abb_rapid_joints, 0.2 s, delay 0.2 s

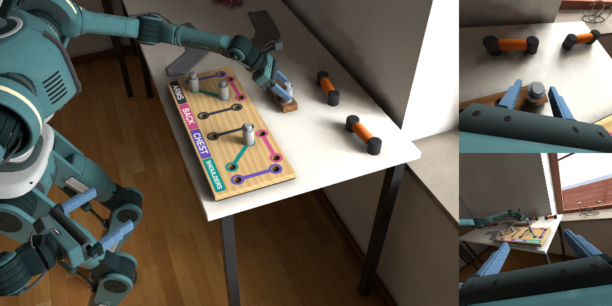R joints -36 29 65 122 129 -76 123, 285 -390 255, 71 70 -10, 69 -72 -5, 110. L joints 60 28 -61 60 -135 46 21, 721 215 62, 69 -12 -72, -19 -98 -1, 54. Torso joints 386. Base. Camera 542 -1016 983, -1 72 -69, 100 -4 -6
T_ROB_R: MoveAbsJ [-36.1,29.4,64.8,122.4,128.8,-76.4,123.1], vmax, fine, tool0;
T_ROB_R: g_MoveTo 110.0;
T_ROB_L: MoveAbsJ [60.4,27.6,-61.0,59.8,-134.6,46.2,21.5], vmax, fine, tool0;
T_ROB_L: g_MoveTo 54.2;
Set_torso [386.1];
Set_base [0.0,0.0,0.0];

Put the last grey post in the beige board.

T_ROB_L: MoveAbsJ [60.7,24.0,-61.3,52.3,-133.4,42.5,18.2], vmax, fine, tool0;
Set_base [-0.1,0.1,0.0];
